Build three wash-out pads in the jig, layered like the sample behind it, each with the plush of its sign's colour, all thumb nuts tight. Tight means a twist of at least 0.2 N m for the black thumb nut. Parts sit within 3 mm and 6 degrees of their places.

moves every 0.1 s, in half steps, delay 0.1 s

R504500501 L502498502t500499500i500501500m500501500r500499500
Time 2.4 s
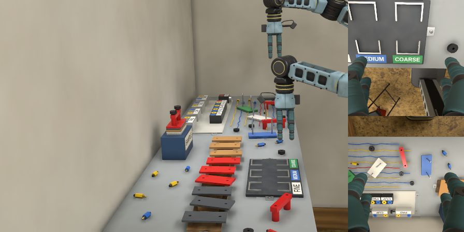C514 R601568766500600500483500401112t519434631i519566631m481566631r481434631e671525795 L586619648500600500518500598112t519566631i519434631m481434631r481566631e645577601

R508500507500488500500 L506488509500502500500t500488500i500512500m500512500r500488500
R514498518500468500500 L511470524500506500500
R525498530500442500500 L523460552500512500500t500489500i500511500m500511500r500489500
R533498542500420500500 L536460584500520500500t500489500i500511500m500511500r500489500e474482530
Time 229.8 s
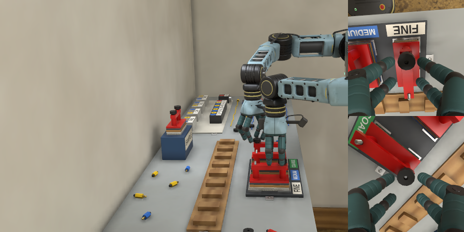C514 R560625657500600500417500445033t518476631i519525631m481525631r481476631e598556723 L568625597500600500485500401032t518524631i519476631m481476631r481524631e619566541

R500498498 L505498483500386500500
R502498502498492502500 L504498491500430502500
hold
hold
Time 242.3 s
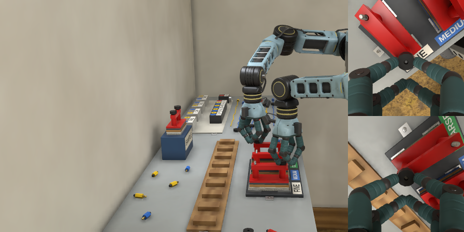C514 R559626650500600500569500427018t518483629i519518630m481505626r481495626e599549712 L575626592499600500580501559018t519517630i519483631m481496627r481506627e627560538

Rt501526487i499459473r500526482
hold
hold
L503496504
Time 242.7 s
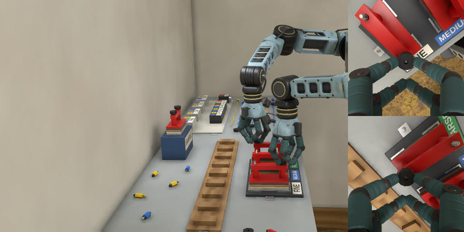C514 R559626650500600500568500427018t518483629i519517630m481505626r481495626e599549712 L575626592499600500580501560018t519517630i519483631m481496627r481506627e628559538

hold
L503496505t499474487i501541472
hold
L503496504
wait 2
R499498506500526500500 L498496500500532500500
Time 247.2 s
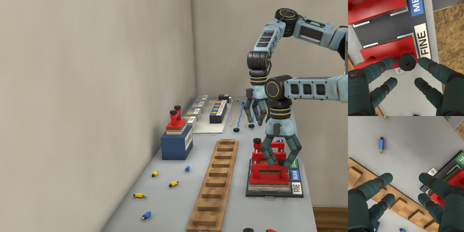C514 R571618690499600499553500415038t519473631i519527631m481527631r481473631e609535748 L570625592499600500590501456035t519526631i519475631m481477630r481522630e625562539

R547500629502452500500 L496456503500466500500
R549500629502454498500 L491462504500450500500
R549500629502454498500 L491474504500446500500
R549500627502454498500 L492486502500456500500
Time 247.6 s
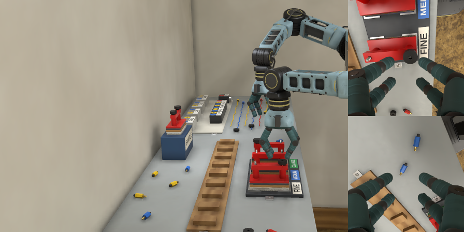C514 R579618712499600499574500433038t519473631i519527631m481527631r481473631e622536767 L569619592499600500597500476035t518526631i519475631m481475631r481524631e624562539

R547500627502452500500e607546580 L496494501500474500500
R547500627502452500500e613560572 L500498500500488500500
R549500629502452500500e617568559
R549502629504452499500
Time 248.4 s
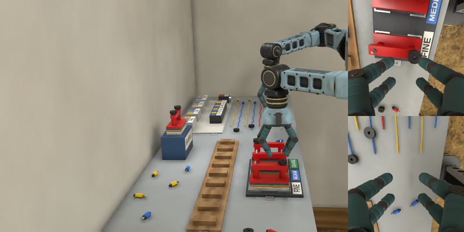C514 R595618755499600499599501484038t519473631i519527631m481527631r481473631e662554788 L568618593500600500600500491035t518526631i519475631m481475631r481524631e623563539

R549504629502452500500
R547506625504454499500
R541510606504460499500
R532512583504470499500
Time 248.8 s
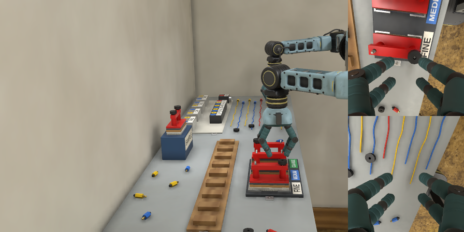C514 R603619777499600499599501512038t519473631i519527631m481527631r481473631e678562788 L568617593500600500600500491035t518526631i519475631m481475631r481524631e623563539

R520510549502482498500
hold
R503500505502498500500
hold
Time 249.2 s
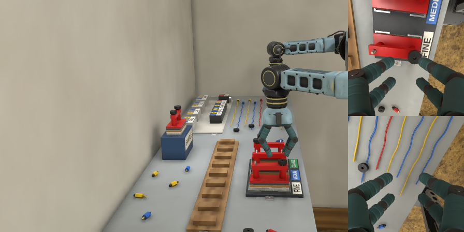C514 R606621785500600499598500522038t519473631i519527631m481527631r481473631e682564787 L568618593500600500600500491035t518526631i519475631m481475631r481524631e623563539

R502498500
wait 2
L502500498
R502498498 L501502496
hold
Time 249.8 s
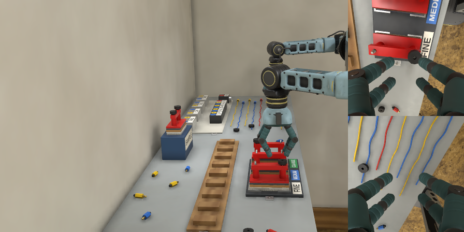C514 R606621785499600500598501522038t519473631i519527631m481527631r481473631e683564787 L568618593500600500600500491035t518526631i519475631m481475631r481524631e623563539

hold
hold
hold
B500498500
B500492500
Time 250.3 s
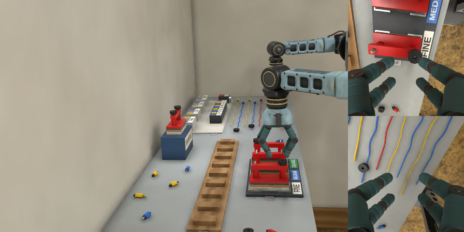C514 R606620785499600500598501522038t519473631i519527631m481527631r481473631e682564787 L568618592500600500600500491035t518526631i519475631m481475631r481524631e623563539

R502500500 B500482500
B500471500
B500461500
B501453500
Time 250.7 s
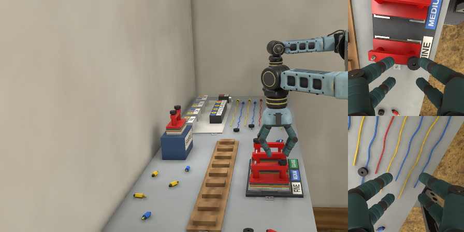C514 R606620790500600500598500522038t519473631i519527631m481527631r481473631e684564793 L569618598500600500600500491035t518526631i519475631m481475631r481524631e624563546

B501447499
B501441499
B500437500
B500434500
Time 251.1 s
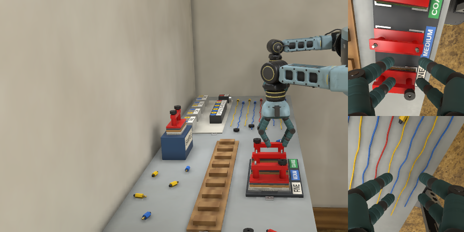C514 R610620812500600500598500522038t519473631i519527631m481527631r481473631e687564814 L572618620500600500600500491035t518526631i519475631m481475631r481524631e627563567

B501433500
B501432499
B501434500
B500438500
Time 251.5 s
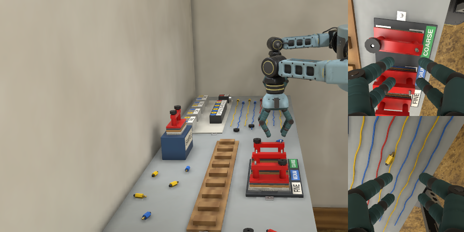C514 R615620840499600500598501522038t519473631i519527631m481527631r481473631e692564841 L577618647499600500600500491035t518526631i519475631m481475631r481524631e632563594

B501444500
B500450499
B500457499
B500465500
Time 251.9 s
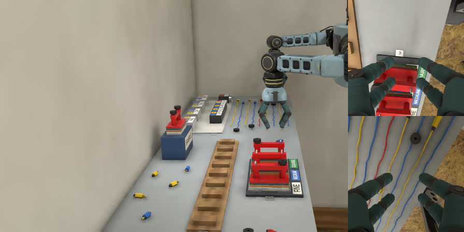C514 R619621864499600500598501522038t519473631i519527631m481527631r481473631e696564865 L581618671499600500600501491035t518526631i519475631m481475631r481524631e636563617

B501475500
B500485500
hold
hold
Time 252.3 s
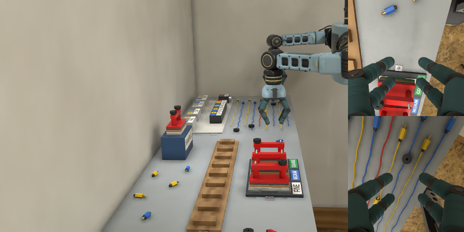C514 R621621875499600499598501522038t519473631i519527631m481527631r481473631e698564876 L583618683500600499600500491035t518526631i519475631m481475631r481524631e638563629

hold
hold
hold
hold
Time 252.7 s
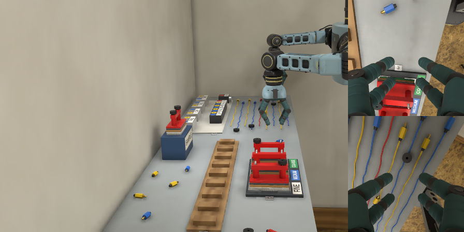C514 R621620874499600500598501522038t519473631i519527631m481527631r481473631e698564876 L583618681500600500600500491035t518526631i519475631m481475631r481524631e638563629

hold
hold
hold
R502524500t500501500i500499500m500499500r500501500
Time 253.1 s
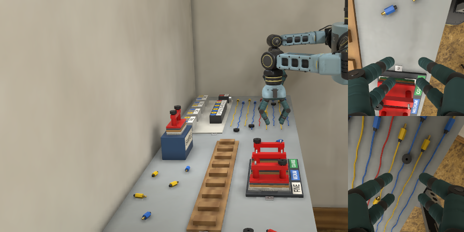C514 R621621874499600500598501522038t519473631i519527631m481527631r481473631e698564876 L583618682500600500600500491035t518526631i519475631m481475631r481524631e638563629

R503550504t500507499i500489498m500490498r500510498
R503580505t500502500i500498500m500498500r500502500
R503590505t500509498i500487497m500487497r500513497
R503586505t500498500i500503501m500503501r500497501
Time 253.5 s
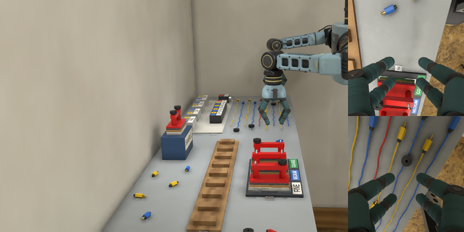C514 R621628875500600500598500522029t519477631i519522630m481522630r481478630e698564876 L583618682500600500600500491035t518526631i519475631m481475631r481524631e638563629

R503570504m500503501
R503544504
Rt500498501r500496501
R502504500i500502500
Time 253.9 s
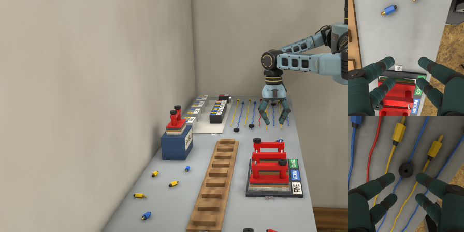C514 R622641876500600500598500522031t519476630i519523631m481524631r481477631e695563877 L583618682500600500600500491035t518526631i519475631m481475631r481524631e638563629

hold
hold
R502512500
R502526500
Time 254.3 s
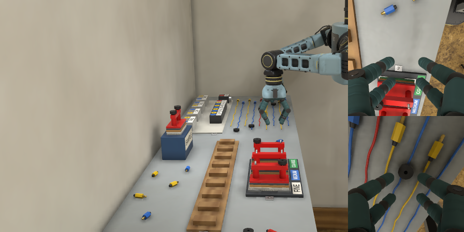C514 R622642876499600500598501522034t519475631i519525631m481525631r481475631e695563877 L583618682500600500600500491035t518526631i519475631m481475631r481524631e638563629

R502532500
R502528500
R502516500
R502508500
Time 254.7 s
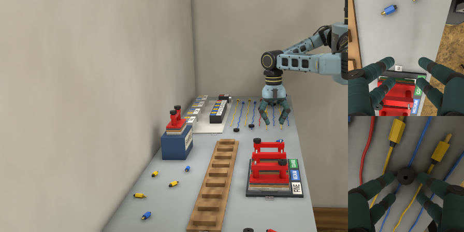C514 R622647876500600500598500522034t519475631i519525631m481525631r481475631e693563877 L583618682500600500600500491035t518526631i519475631m481475631r481524631e638563629

hold
hold
hold
Rt500505500i500495500m500495500r500505500 L499502527500478500500t500501500i500498500m500498500r500503500
L497506556500452500500
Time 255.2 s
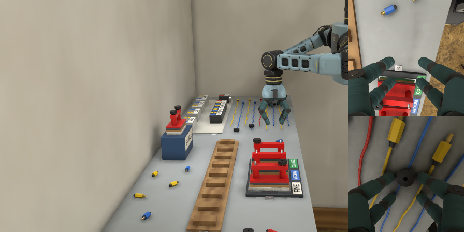C514 R622647876499600500598501522034t519475631i519525631m481525631r481475631e693563877 L583618682500600500600500491035t518526631i519475631m481475631r481524631e638563629

Rt500505500 L497510593502424500500m500498500
Rt500505500i500495500m500495500r500505500 L495514613502406500500
Rt500506498i500492498m500492498r500508498 L496514626500396500500m500499500
Rt500516494i500475490m500476490r500524490 L494514630500390500500
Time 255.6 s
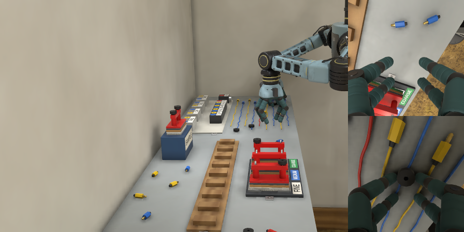C514 R622647876499600500598501522025t519480631i519521631m481520631r481480631e693563877 L582619695500600500596500528037t518527631i519473631m481474631r481527631e628572634

Rt500525487i500463478m500465479r500535479 L496514629500390502500e416554595
R502496498t500522489i500465480m500473483r500527483 L494514630500390502500e420528594
R502476498t500519493i500472487m500486493r500514493 L494514630500390502500e424506594
R502452498t500511497i500481493m500495499r500505499 L494514628502390502500e431500598
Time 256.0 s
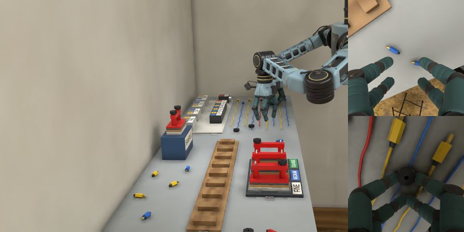C514 R622647876500600500598501522019t519483630i519518630m481505626r481495626e693563877 L581622718500600499559500581037t518527631i519473631m481473631r481527631e613583650

R502422498t500507499i500487496m500502502r500499502 L496514628502388502500e440500603
R500404498m500501501r500499501 L496514628502390502500e447498609
R494392499i500487496 L496514628502390502500
R490392500t500507498i500489496m500501500r500499500 L494514626500390502500
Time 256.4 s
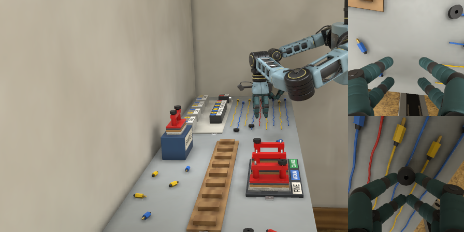C514 R621636876499600500598501522021t519482631i519519631m481507628r481493628e697564877 L580625740501600499497501600037t518527631i519473631m481473631r481527631e602583669

R486406501t500506498i500490497m500502501r500498501 L492514626502388502500
R486428501t500505498i500492497m500504501r500496501 L492516626502388502500
R490458500t500504499i500493498m500504502r500496502 L494522626502390502500
R496480499t500503499i500494498m500505501r500495501 L495528622502396502500
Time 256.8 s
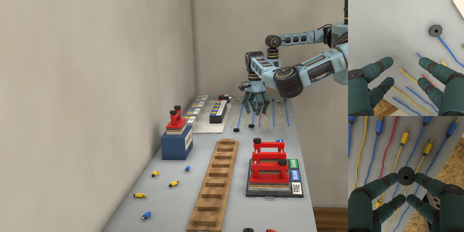C514 R619620876499600500598501522021t519482631i519519631m481509628r481491628e697563877 L578627763500600499436501577037t518527631i519473631m481473631r481527631e598585690

Rt500504499i500493498m500503501r500497501 L497540595502416502500
Rt500504499 L499546564502442502500
R501498496 L500536529502470502500
L498520509
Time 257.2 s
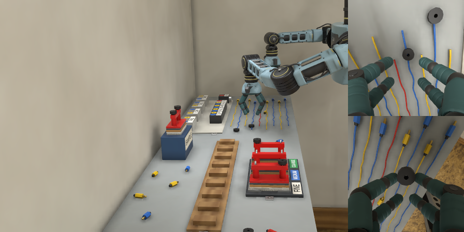C514 R618618877499600500598501522022t519482631i519520631m481513629r481487629e696562877 L578633781501600499406501535037t518527631i519473631m481473631r481527631e600587708

L500506498502496502500
hold
hold
L500526500t500501500m500501500
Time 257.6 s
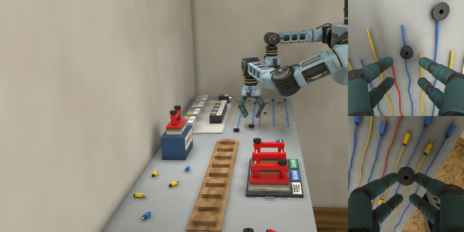C514 R618618876499600500598501522022t519481631i519520631m481513629r481487630e695562877 L578636782500600500404500529037t518527631i519473631m481473631r481527631e601588710

L500552500t500494499i500510498m500510497r500491498
L502564500t500498500i500502500m500502500r500498500
L502554498t500491498i500514497m500514496r500486497
L502534498t500501501i500497501m500497501r500502501
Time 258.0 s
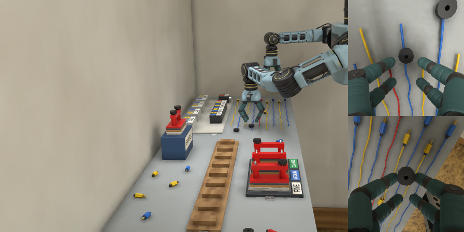C514 R618618877499600500598501522022t519481631i519520631m481513629r481487630e695562877 L577643783500600500404500529030t518524630i519478630m481478630r481523630e602590710

Lt500502501
Li500493502
Li500496501
hold
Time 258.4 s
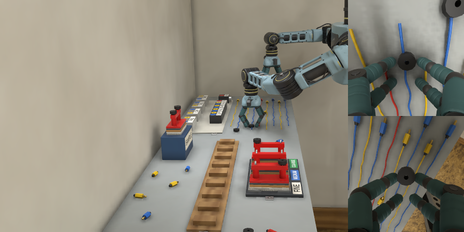C514 R618618876499600500598501522022t519481631i519520631m481513629r481487630e695562877 L577647783500600500404500529032t518524631i519476631m481477631r481524631e603591710

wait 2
Lt500495500i500505500m500505500r500496500
hold
Lt500495500i500506500r500496500
Lt500496500i500505500m500505500r500496500
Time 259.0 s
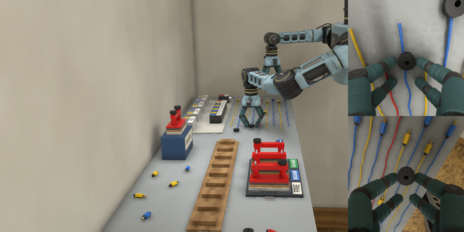C514 R618618876499600500598501522022t519481631i519520631m481513629r481487630e695562877 L577647783500600500404500529026t518521631i519479631m481479631r481522631e603591710

Lt500497500r500496500
Lt500490497i500516494m500515495r500485495
Lt500480491i500531484m500528485r500471486
Lt500477489i500535480m500531482r500469483
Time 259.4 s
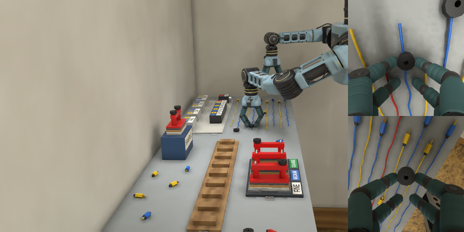C514 R618618876499600500598501522022t519481631i519520631m481513629r481487630e695562877 L577647783500600500404500529020t518518631i519482631m481487629r481514629e603591710

Lt500482492i500528486m500516491r500484491
Lt500487494i500523489m500507496r500493496
Lt500489495i500520491m500504498r500496498
Lt500490496i500517493m500502499r500498499
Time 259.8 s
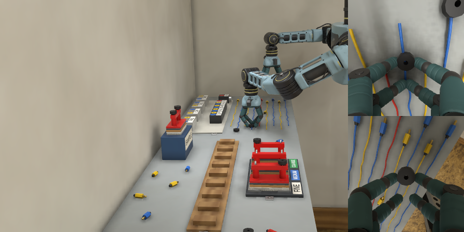C514 R618618876499600500598501522022t519481631i519520631m481513629r481487630e695562877 L577647783500600500404500529019t518517630i519482631m481495626r481506626e603591710

Li500518493m500503499r500497499
Lt500488496i500521491m500506497r500494497
L502488489500496500500t500487495i500522490m500508496r500493496
L503468475500488500500
L501454447500474500500m500507497r500493497
L500452414500456500500e492510422
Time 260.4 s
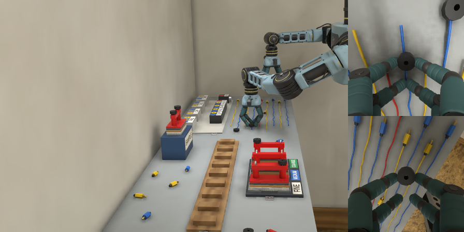C514 R618618877499600500598501522022t519481631i519520631m481513629r481487630e695562877 L577646782500600500404500527019t518518630i519482631m481494626r481506626e603591709

L499460388500442500500e500518400
R502498498502500500500 L500470371500434500500
R502498498 L499476367500432498500
L498480365498432498500e512494383
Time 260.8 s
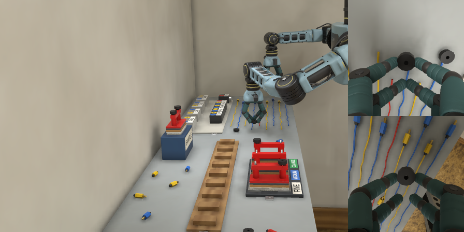C514 R618618876499600500598501522022t519481631i519520631m481513629r481487630e695562877 L577638765499600501400499498019t518518630i519482631m481495626r481507626e602593693

L501480367498432498500t500488496i500521491m500506497r500494497e519486384
L501480367498430498500
L501480367500430498500
L500480365500430498500
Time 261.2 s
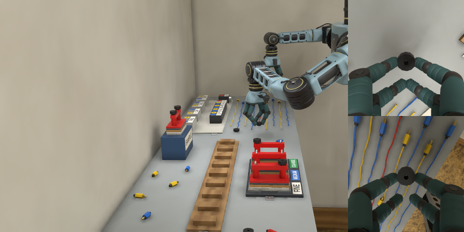C514 R618618877500600500598500522022t519481631i519520631m481513629r481487630e695562877 L577635743499600501409499458019t518518630i519482631m481494626r481507626e605592672

L500480365500432498500i500520492m500505498r500495498
L500480365500432498500
L498480365500430498500
L498480365500430498500
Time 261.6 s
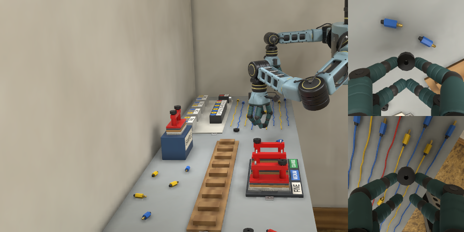C514 R618618876500600500598500522022t519481631i519520631m481513629r481487630e695562877 L576631720499600501433500425019t518518630i519482631m481494626r481507626e614589654

L499480367498430498500
L499480369498432498500t500489496i500519492m500504498r500496498
L499480369498432498500i500518492
L501478369500432500500
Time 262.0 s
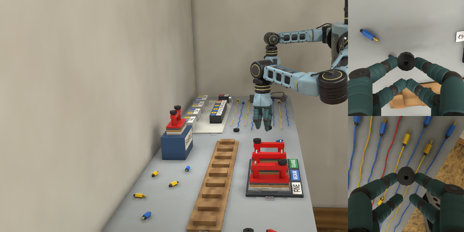C514 R618618876500600500598500522022t519481631i519520631m481513629r481487630e695562877 L576628697500600501470500405019t518518630i519482631m481494626r481507627e625581639

L501478367500432500500
L501478367500432500500
L499478369500432500500
L499478369498432500500i500519492m500505498r500495498
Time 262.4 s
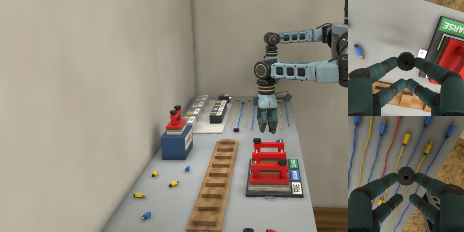C514 R618618876500600500598500522022t519481631i519520631m481513629r481487630e695562877 L576624675500600501510501401019t518518630i519482631m481494626r481507627e638566629

L499480369498432500500
L499480369498432498500
L502478371500432500500
L501478369500432500500
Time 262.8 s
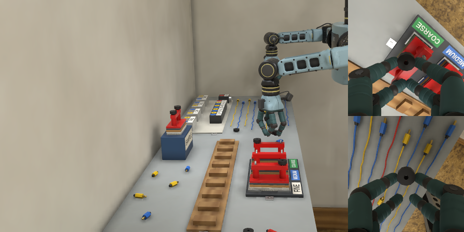C514 R618618876500600500598500522022t519481631i519520631m481513629r481487630e695562877 L575621652500600500549501413019t518518630i519482631m481494627r481507627e646552627

L501478369498432500500
L500480371498432500500
L500482384498438500500
L500484404498450500500
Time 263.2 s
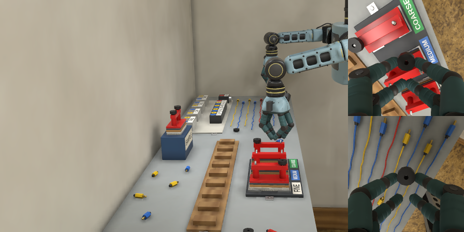C514 R618618876500600500598500522022t519481631i519520631m481513629r481487630e695562877 L575617629500600501580501440019t518518630i519482631m481494627r481507627e650547627

L502488432498466500500
L503494465498482500500
hold
hold
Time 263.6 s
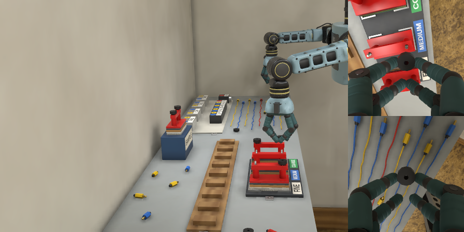C514 R618618876500600500598500522022t519481631i519520631m481513629r481487630e695562877 L574615615499600500592501462019t518518630i519482631m481494627r481507627e650547627

hold
L500498502500500500500
L502502502
L504518509
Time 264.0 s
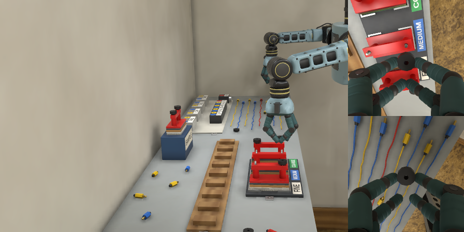C514 R618618876500600500598500522022t519481631i519520631m481513629r481487630e695562877 L574615615499600500593500462019t518518630i519482631m481494627r481507627e650547627

L508536517t500490497i500518493m500504498r500496498
L508542519
L506536511
L503526505
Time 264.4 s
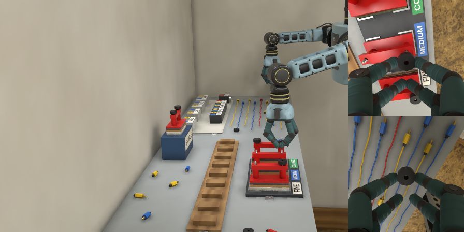C514 R618618876500600500598500522022t519481631i519520631m481513629r481487630e695562877 L575621618500600500593500462019t518518630i519482631m481494627r481507627e649547627

L502520502
L502512500i500517493m500503499r500497499
L502506500
L502500500500500500500m500502499
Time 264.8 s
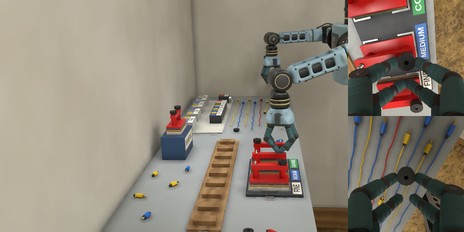C514 R618618876500600500598500522022t519481631i519520631m481513629r481487630e695562877 L575624618500600500593500462019t518518630i519483631m481494627r481507627e649548626

Lt500490497i500516494
Lt500491497r500498499
Lm500502499
hold
L502502500
L504506501
